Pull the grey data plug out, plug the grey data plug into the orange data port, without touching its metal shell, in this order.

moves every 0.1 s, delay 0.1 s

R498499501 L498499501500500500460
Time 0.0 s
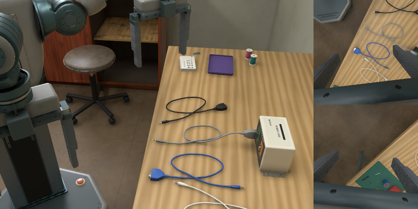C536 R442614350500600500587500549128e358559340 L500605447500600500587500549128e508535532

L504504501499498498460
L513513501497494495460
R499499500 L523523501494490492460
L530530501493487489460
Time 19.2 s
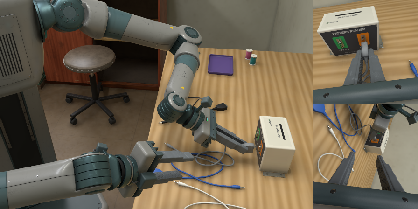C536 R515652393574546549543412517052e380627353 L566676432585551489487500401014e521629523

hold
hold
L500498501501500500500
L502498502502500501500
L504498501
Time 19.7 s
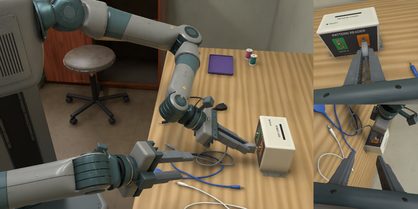C536 R515652393574546549543412517052e380627353 L567676432585551489487500401014e521629523

L505498500
L506499499
L509499499
L511499499
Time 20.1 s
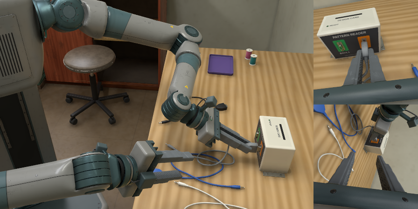C536 R515652393574546549543412517052e380627353 L569675433585552490487502401014e522628523

L511499499
L510499499500500499500
hold
L504499500
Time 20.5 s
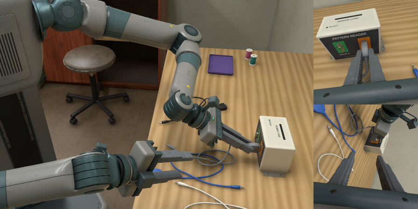C536 R515652393574546549543412517052e380627353 L570675432585552490487502401014e522628522

L501499500
L498499501
L496499501
hold
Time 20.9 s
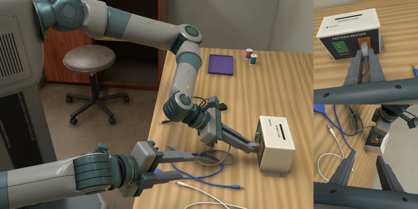C536 R515652393574546549544412517052e380627354 L570676432585552490488502401014e522628522

hold
hold
R498498501 L498499500
L499499500500500500520
hold
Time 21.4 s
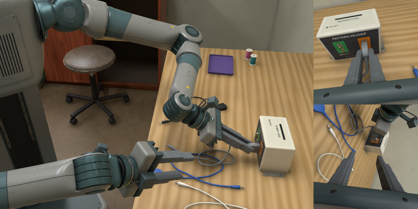C536 R515652393574546549543412517052e380626353 L570676432585551490487502401014e522628523

hold
hold
L498497501
R498499501 L489489502
L479479503
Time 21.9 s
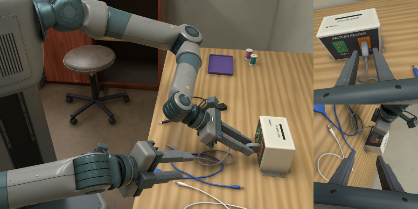C536 R515652393574546549543412517052e380626353 L569675433585552490487502401034e522628523

L473466503
L472457503
L478458502
L484466502
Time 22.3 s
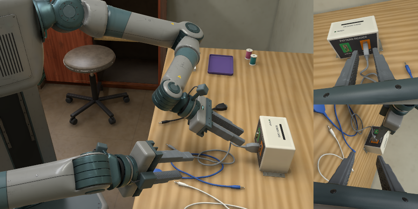C536 R515652393574546549543412517052e380627353 L561664433585552490487502401034e523625523

L492479501
L496490501
hold
hold
